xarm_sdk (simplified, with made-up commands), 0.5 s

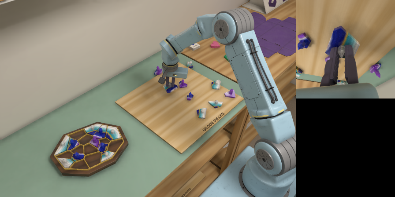R 602 -102 75, 0 1 -100, 82 57 0, 12. Base. Camera -28 636 884, 53 -51 -68, -70 -72 0
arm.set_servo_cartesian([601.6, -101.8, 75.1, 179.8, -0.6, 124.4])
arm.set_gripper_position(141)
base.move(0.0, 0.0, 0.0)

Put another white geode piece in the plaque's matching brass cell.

arm.set_servo_cartesian([586.2, 7.2, 106.2, 179.7, -0.1, 160.9])
arm.set_gripper_position(83)
base.move(0.0, 0.1, 0.0)
